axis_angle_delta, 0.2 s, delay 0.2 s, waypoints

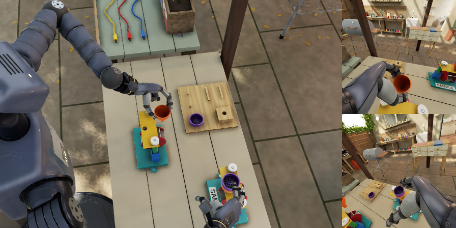R 500 -262 303, 7 76 -64, 100 -9 0, 96, tips 15 -12 123, 21 106 124, 4 106 125, -13 107 122, -28 104 102. L 479 105 237, 16 -58 -80, -96 -27 0, 50, tips 15 -14 124, 24 -80 125, 6 -79 125, -10 -42 56, -22 -42 51. Base. Camera 189 -553 1403, 23 46 -86, 91 -41 2

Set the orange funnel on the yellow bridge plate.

right position: 0.0 0.0 0.0; rotation: -0.37 0.03 -0.93 0.3
left position: -4.6 0.0 0.2; rotation: 0.00 0.00 -1.00 8.0; gripper: 3.6; thumb: 0.1 -1.7 -0.3; index: 0.0 1.0 -0.1; middle: 0.0 0.8 -0.2; ring: 0.0 0.0 0.0; little: 0.1 0.1 0.1
base: 0.0 0.0 0.0
